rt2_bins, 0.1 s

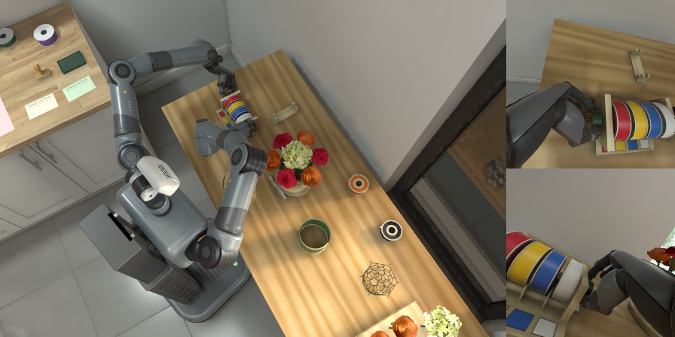R 511 119 54, 54 -2 -84, 79 -33 51, 14, tips 16 25 123, 25 68 125, 6 45 64, -14 43 56. L 560 305 50, -48 -61 -63, -80 1 60, 13, tips 15 -26 123, 25 -66 125, 6 -45 64, -14 -42 57. Base. Camera 42 -502 1558, 22 30 -93, 73 -68 -4

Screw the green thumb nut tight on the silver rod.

0 128 127 128 132 134 122 254 128 129 127 127 126 127 128 128 128 128 128 128 129 127 127 124 113 126 255 128 128 128 128 128 128 128 128 128 128 128 128 128 128 128
